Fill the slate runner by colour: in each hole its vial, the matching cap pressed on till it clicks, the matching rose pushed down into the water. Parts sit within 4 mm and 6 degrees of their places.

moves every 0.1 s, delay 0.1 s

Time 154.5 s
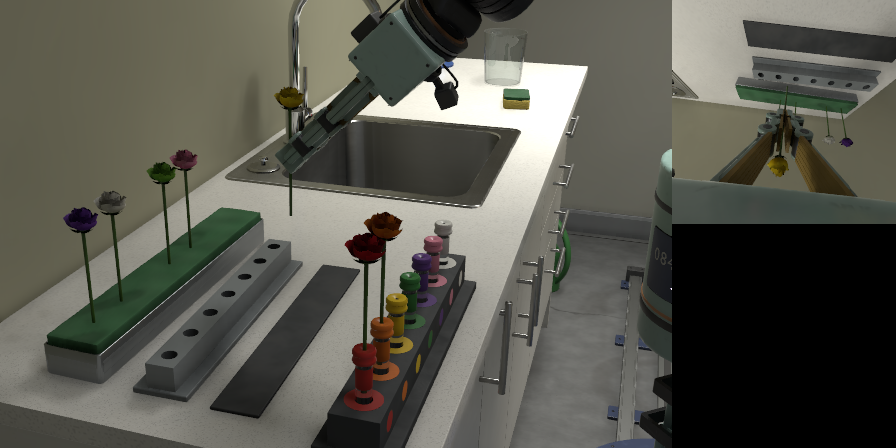C522 R488590523433570525465500406002e604440551

R529496452
R529496452
R528496452
R528496452
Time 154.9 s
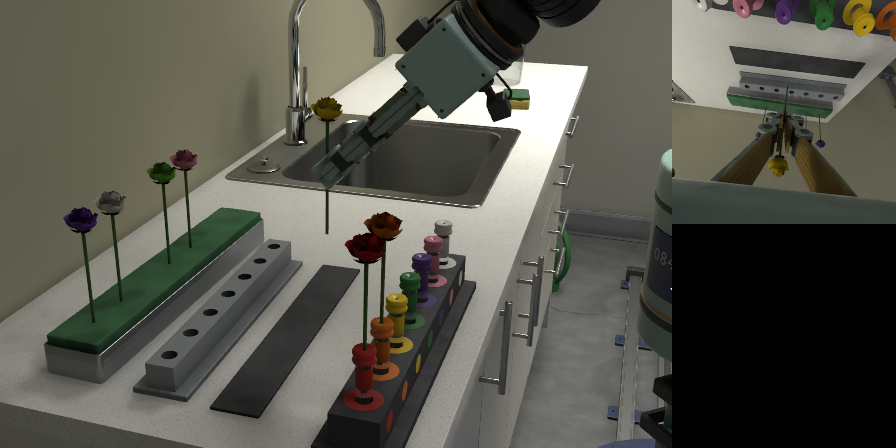C522 R501588503433570525466501406002e611441541

R528497452
R528498454499499500500
R525500458
R519502467
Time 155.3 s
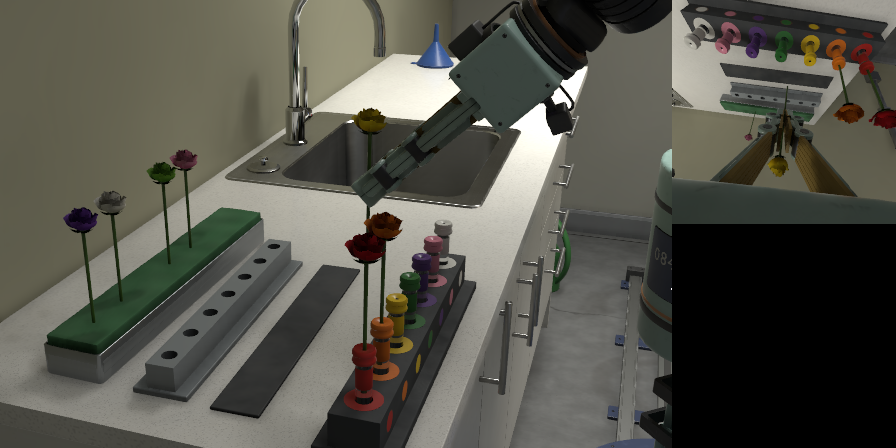C522 R512586484433570525466501406002e618444531

R513504477
R506505488
R502505495
R500504499
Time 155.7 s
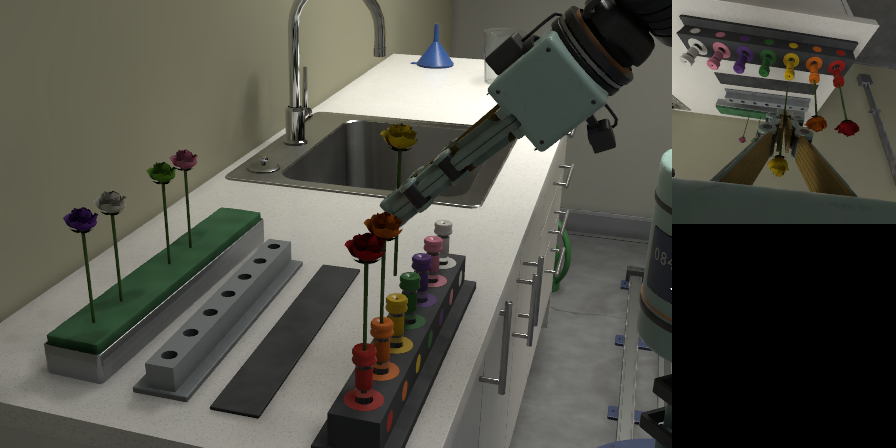C522 R519588473433570524466500406002e620446525

R500503501
hold
R500500500
hold
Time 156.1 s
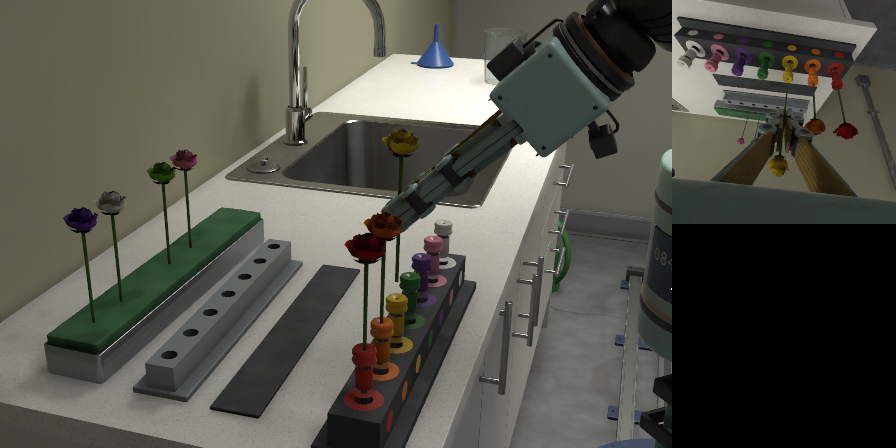C522 R519589473433571523467500406002e620447525

hold
R500502500
R500504500
R500509500
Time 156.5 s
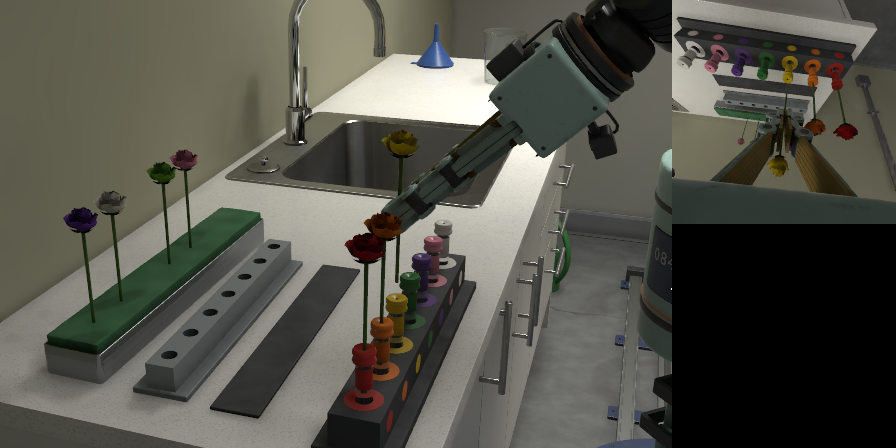C522 R519589473433571523467500406002e620447525

R500513501
R500516500
R500518500
R500524500
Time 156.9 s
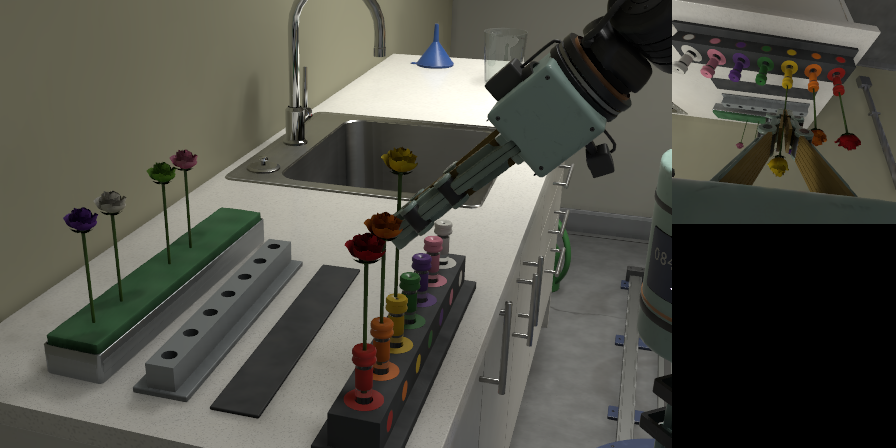C522 R519595473433570524466500406002e619449522

R500529500
R500527500
R501520500
R500510500
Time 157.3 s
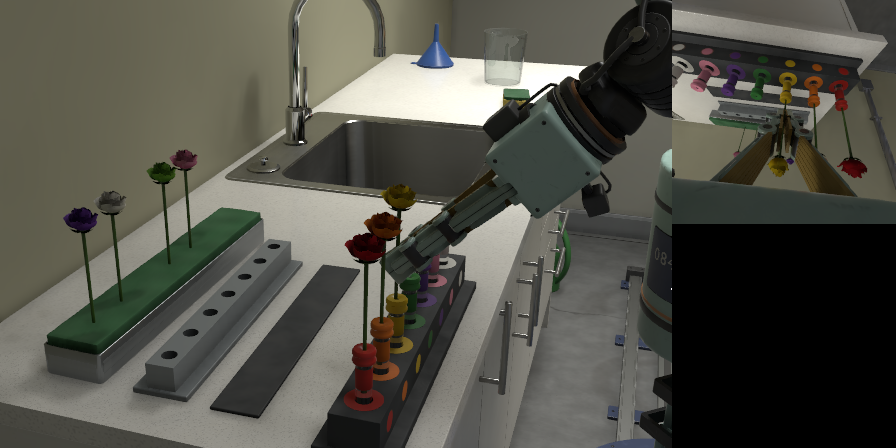C522 R519605473433570524466500406002e616454517

R500505500500500499516
R500502500500500499500
hold
hold
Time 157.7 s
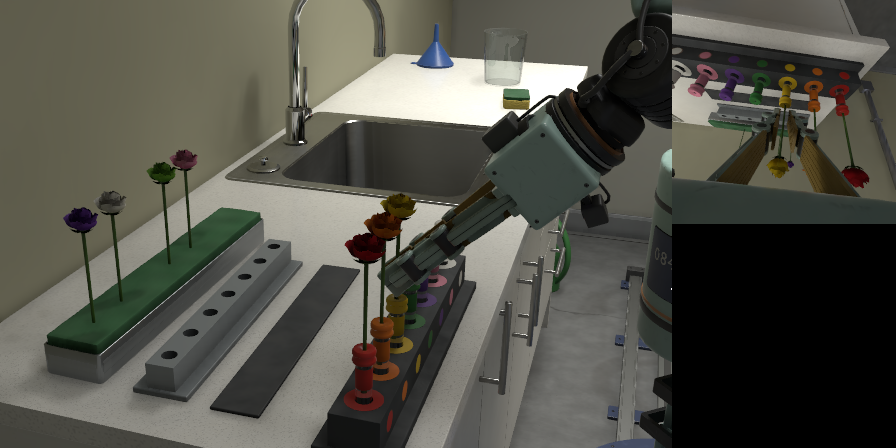C522 R519607473433571524467500406021e615455515

hold
hold
R507492498
R515483495
R526472492
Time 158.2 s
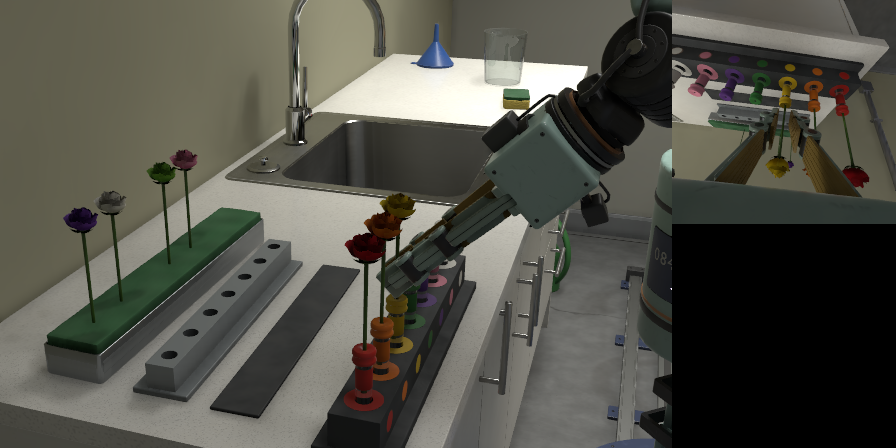C522 R519607473433571524467500406022e615455516

R529465490
R527455491
R519450494
R504451501
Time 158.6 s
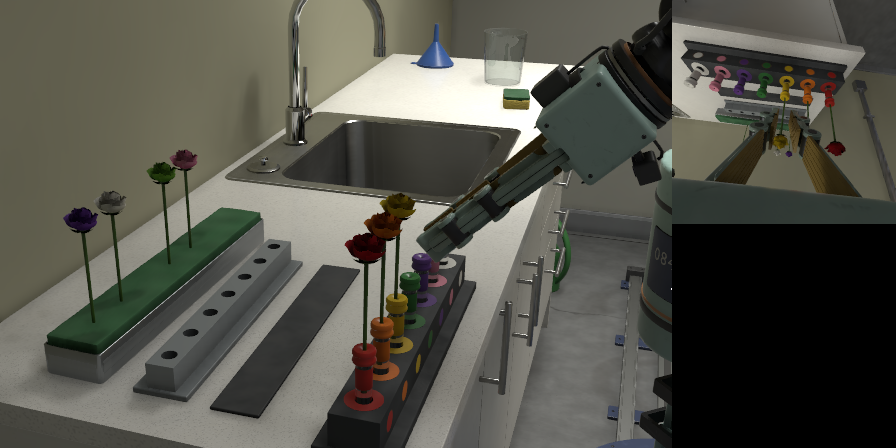C522 R530592469433570523467500406022e626447521

R490455509
R475469521
R464485529
R458501533
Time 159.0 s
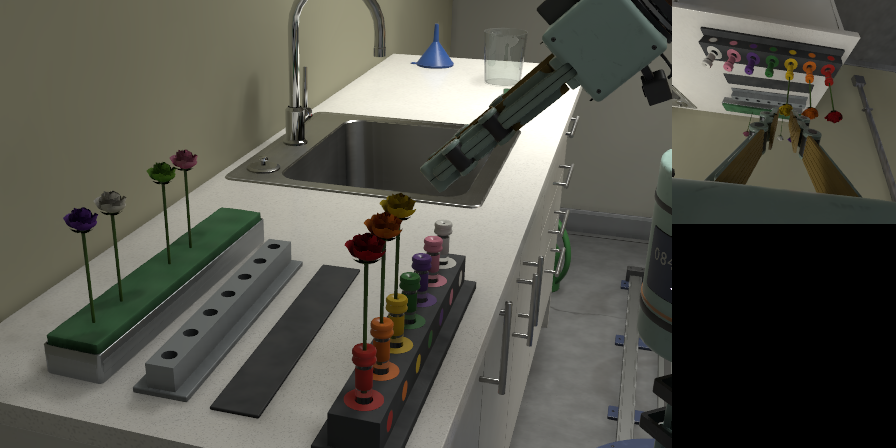C522 R528574472434571523467500406022e629439532

R456509535
R457511535
R457513535500501501500
R457513535
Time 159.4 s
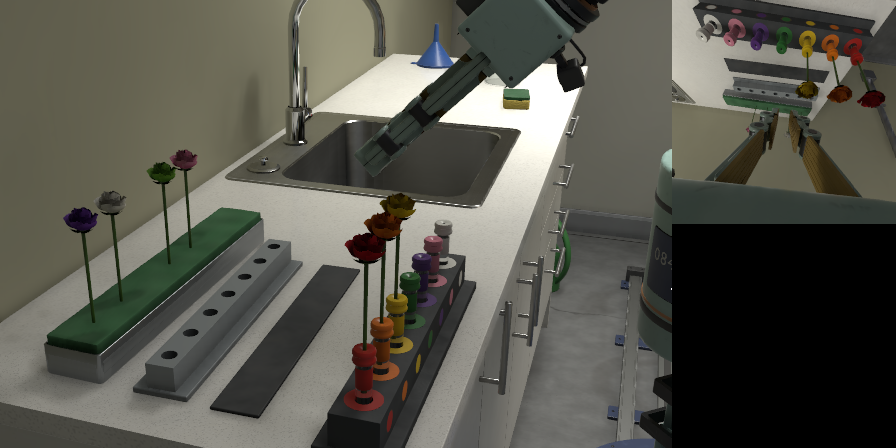C522 R510576486434571524467500406022e620439538

R457513535
R457513535
R457513534
R457515534
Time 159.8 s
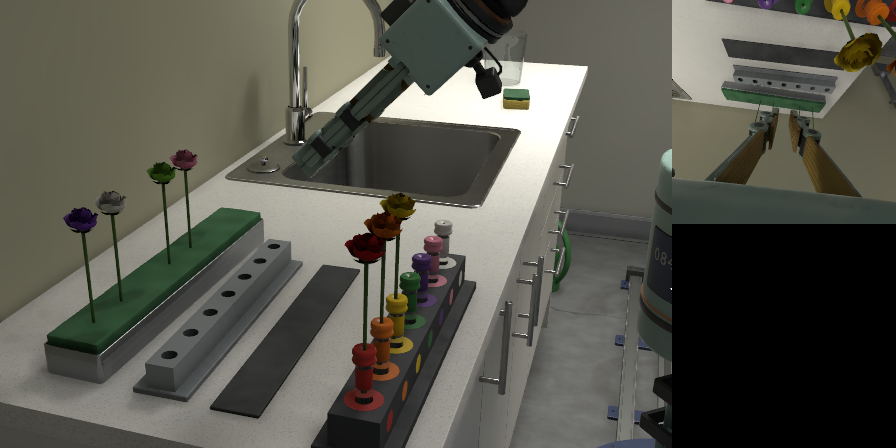C522 R493581501434571524466500406022e609442543

R457518532
R457522530500500501500
R457525528
R458528525
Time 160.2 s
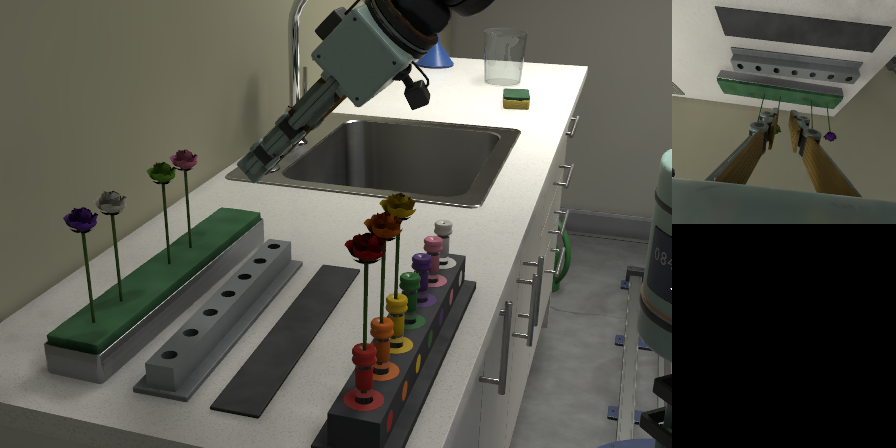C522 R475589514435572524465500406022e597446547

R459530522
R463531518
R468530515
R477523510
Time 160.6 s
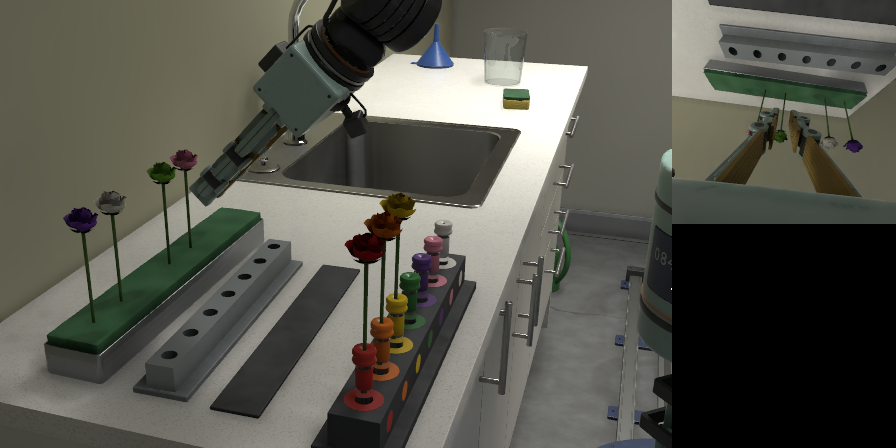C522 R458601524435572525465500406022e582455548

R484515505
R492508502
R495505501
R498503501500500501500
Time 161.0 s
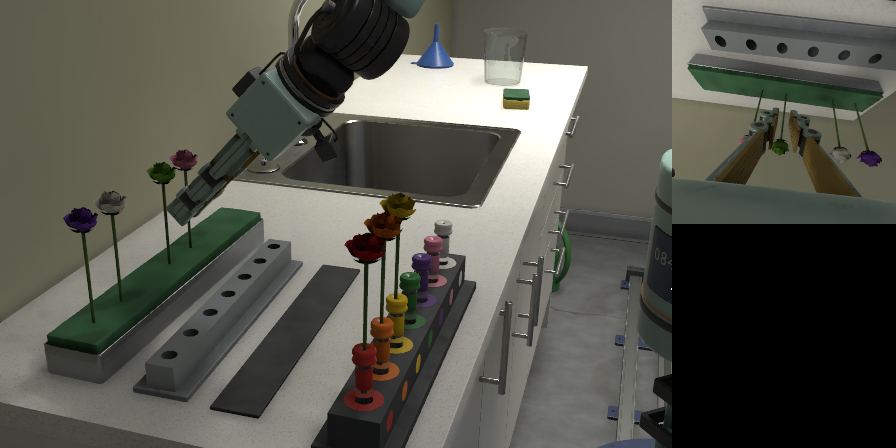C522 R451608527434571525465500406022e575461548

R499502501
hold
hold
hold
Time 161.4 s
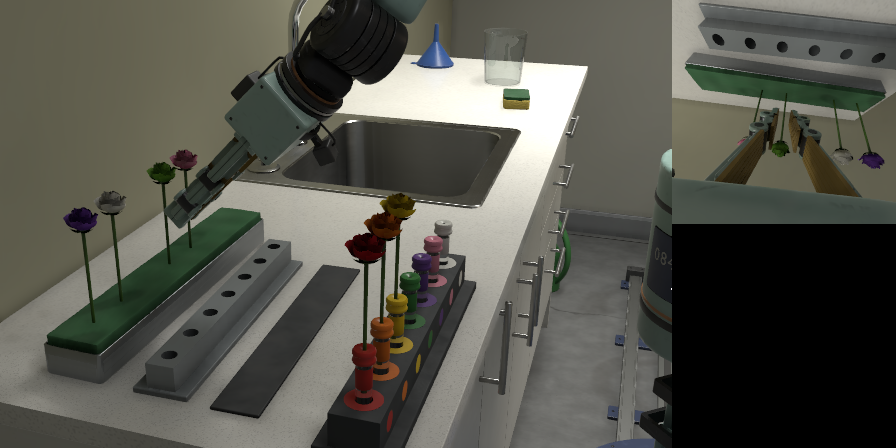C522 R450608527434571525465500406022e574461547

R493508502
R486515504
R483519505
R487513504
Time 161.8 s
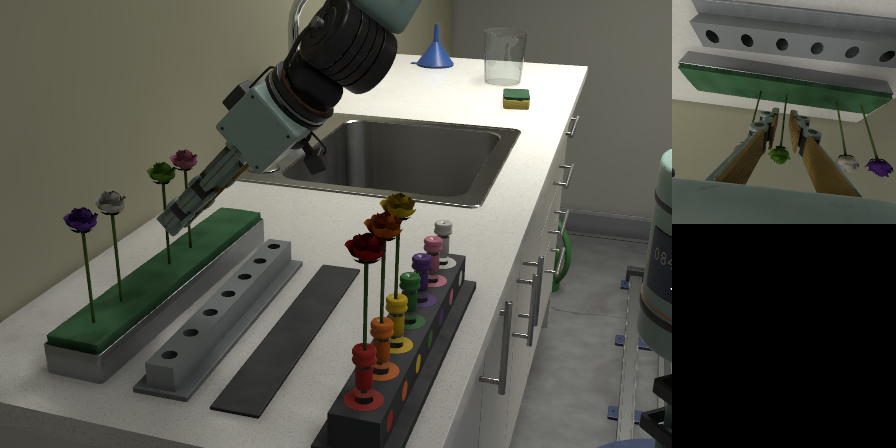C522 R447613528434571525465500406022e572464547

R493507502
R496504501
hold
hold
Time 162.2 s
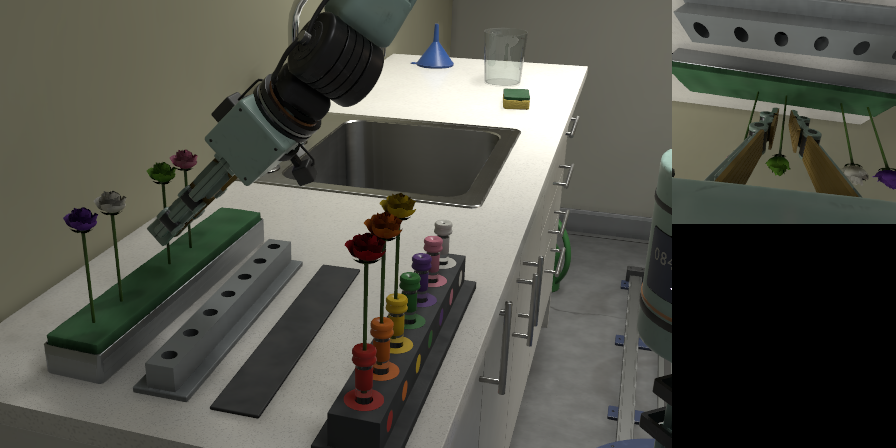C522 R444616529434571525465500406022e568467547

hold
R500500500500500500478
hold
hold
hold
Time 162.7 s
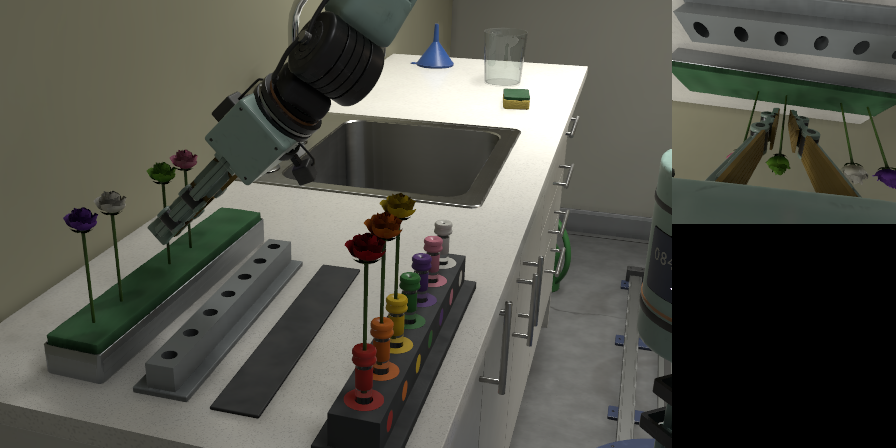C522 R444616529434571525465500406013e568467547

hold
hold
R500498500
R500490500
R500478500
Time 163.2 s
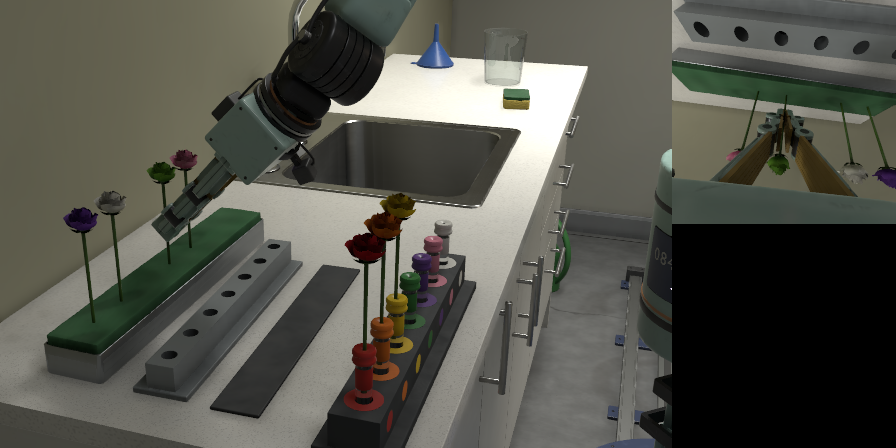C522 R444615529434570525465500406003e568467547

R501465500
R505460498
R516462492
R530468484
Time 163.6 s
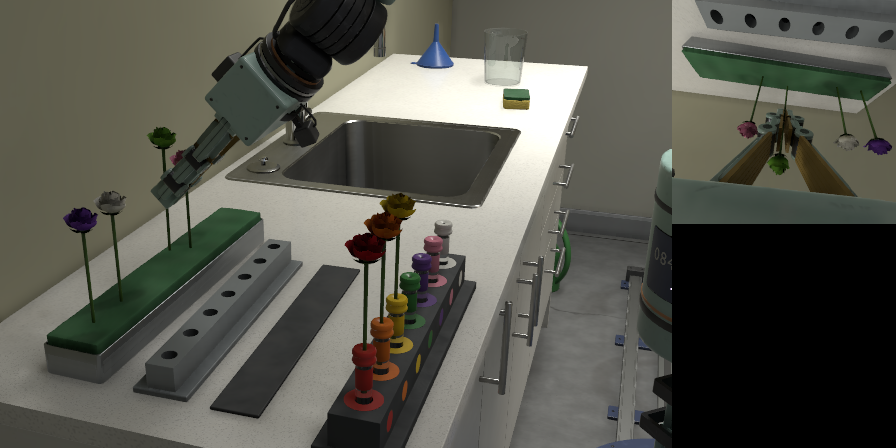C522 R445601529434571524465500406002e574460550

R541477478
R546486476
R549492474
R549494474501500499500
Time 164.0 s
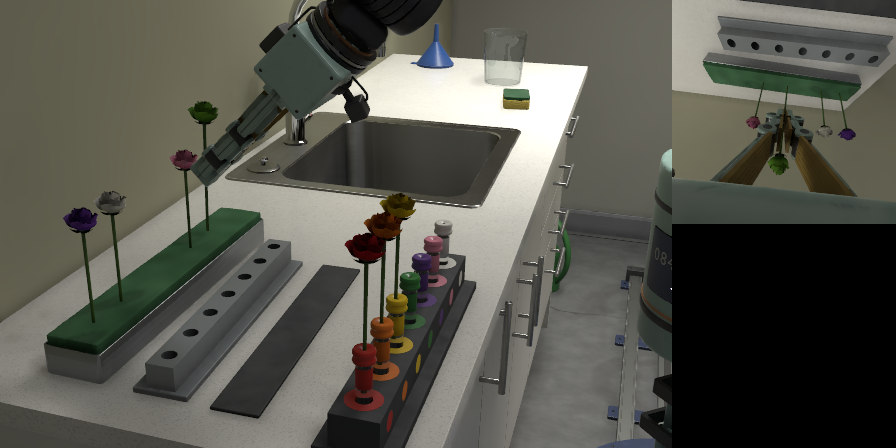C522 R462592520433570524466499406002e587451549

R549495474
R549496475
R550496474
R550495474500500498500
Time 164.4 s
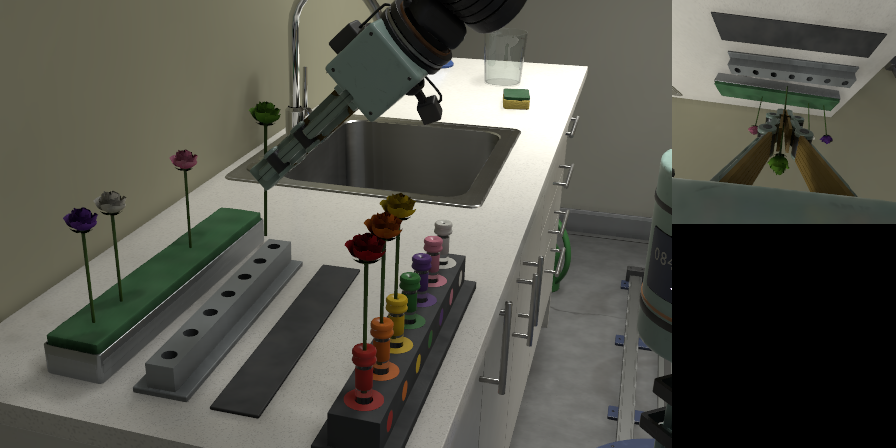C522 R482590509432570524466500406002e599446544

R550495474
R549495474
R550496474
R549497474
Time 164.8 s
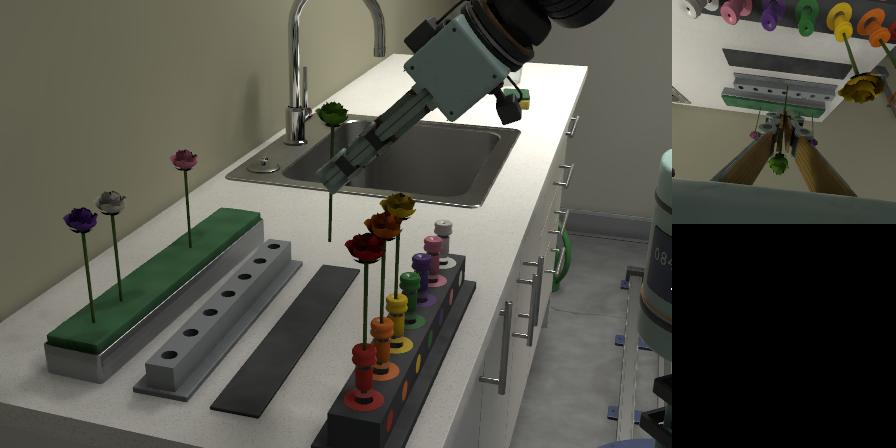C522 R503587498433570523467499406002e611442540

R545498477
R539500480500500499500
R528503485
R518505490
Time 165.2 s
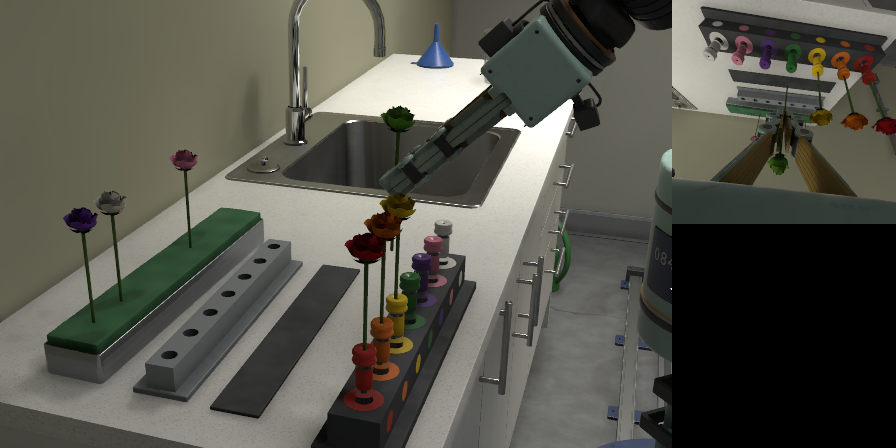C522 R521586489432570523467500406002e622440536

R508506495
R503505498
R500504500
hold
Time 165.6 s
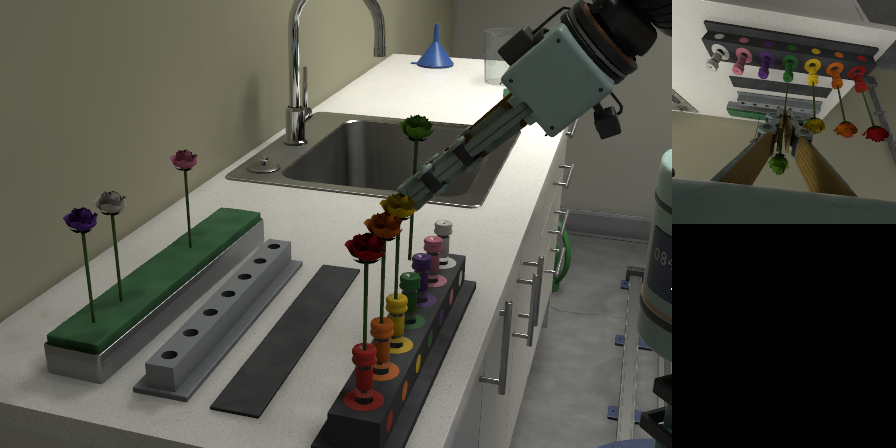C522 R524588487433571523467500406002e624441533

R500501500
hold
hold
hold
R501502500
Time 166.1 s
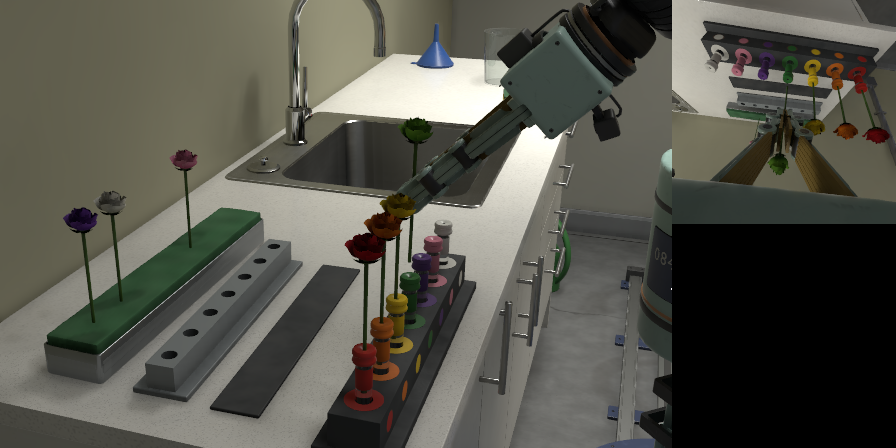C522 R524589487433571523467500406002e623441533

R501504500
R500509500
R500513500
R500516500
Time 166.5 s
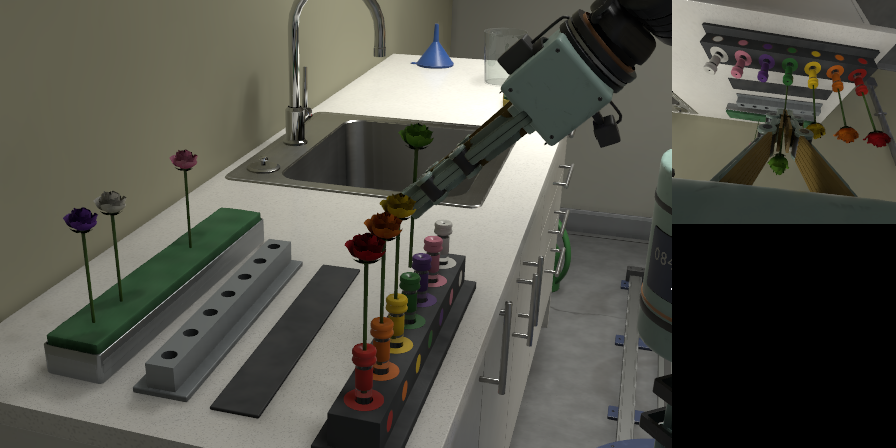C522 R524591487433571523467500406002e623441532

R500518500
R500523500
R500528500
R500526500
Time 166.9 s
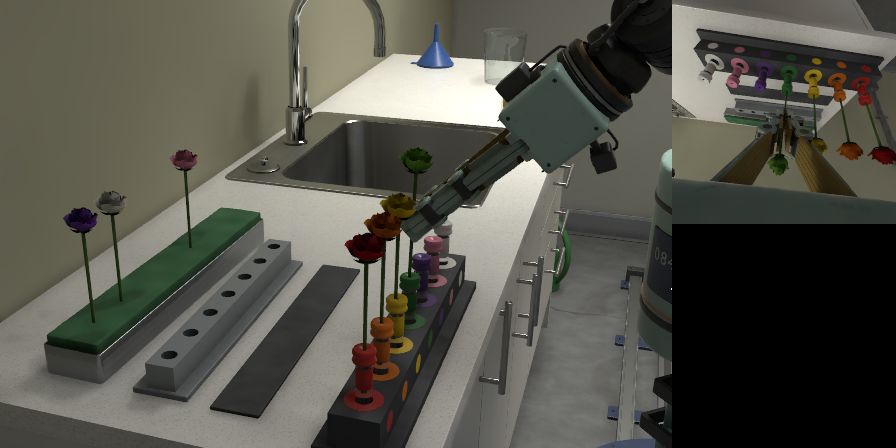C522 R524599487434571523467500406002e620445528

R500519500
R501511500
R500506500500500499516
hold
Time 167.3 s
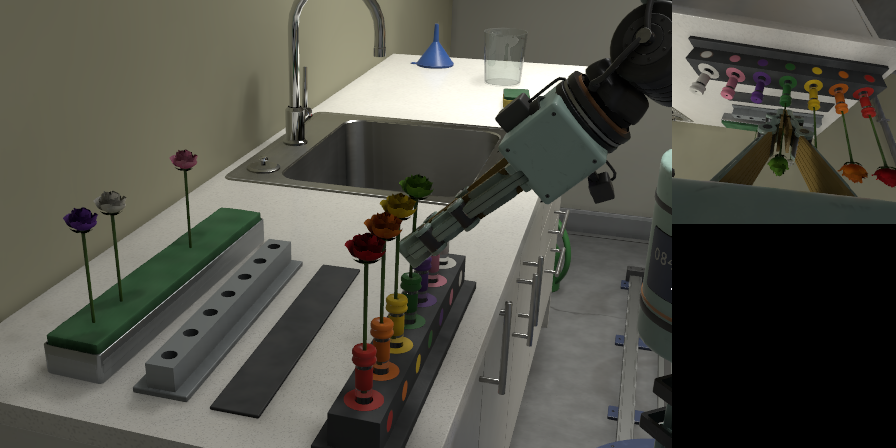C522 R524606487433570524467500406002e617449523

R500500500
hold
hold
hold
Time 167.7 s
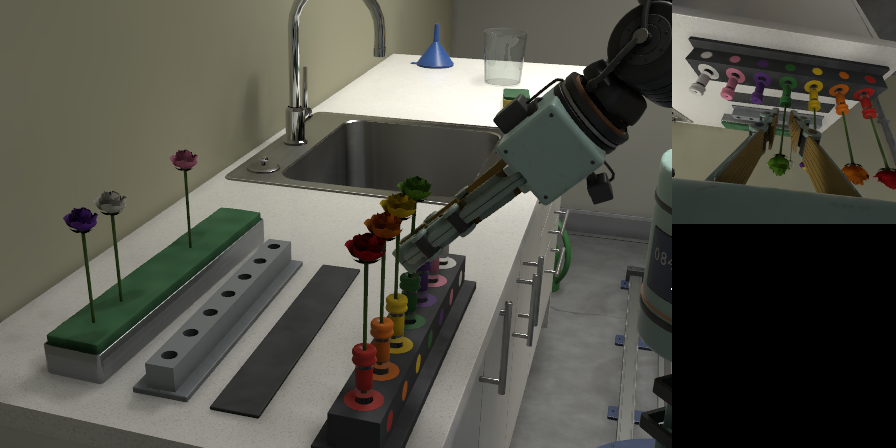C522 R524606487433571524467500406022e617449523

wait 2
R507493497
R515484495
R526471492
R530463490
R526455491
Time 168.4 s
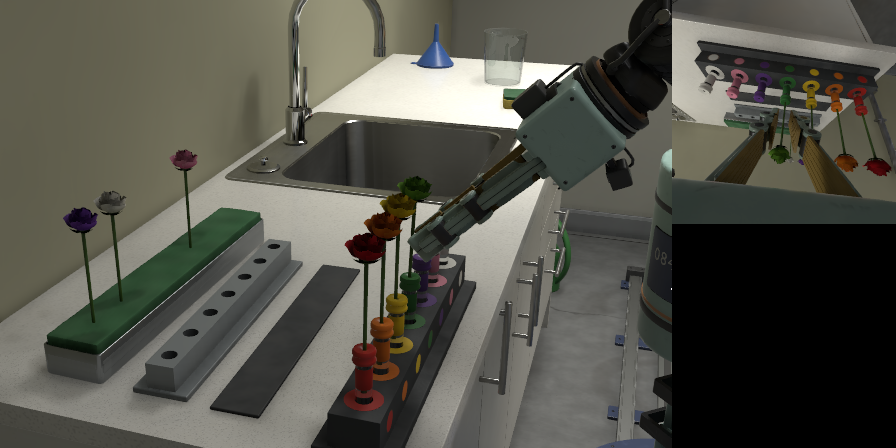C522 R530600485433571523467500406022e623445525

R517451493
R498454495
R480461496
R460476496
